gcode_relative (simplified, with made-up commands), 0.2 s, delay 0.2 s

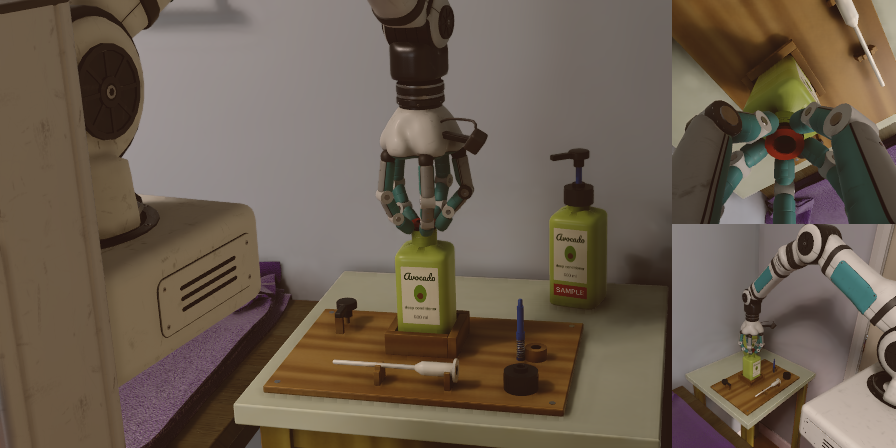R 707 -12 169, 0 0 -100, -18 98 0, 28, tips 0 -21 146, 20 -7 147, 13 18 147, -13 19 146, -20 -6 147. Base. Camera -548 -564 595, 84 46 -30, 46 -89 -6

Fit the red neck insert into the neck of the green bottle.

G91 G1 X0.0 Y0.0 Z0.0 A0.0 B0.0 C0.0 S27.5
M100 (thumb) 0.0 -4.4 0.8
M100 (index) 5.1 -2.0 2.7
M100 (middle) 3.7 4.3 2.5
M100 (ring) -2.9 3.7 2.1
M100 (little) -5.5 -1.8 2.5
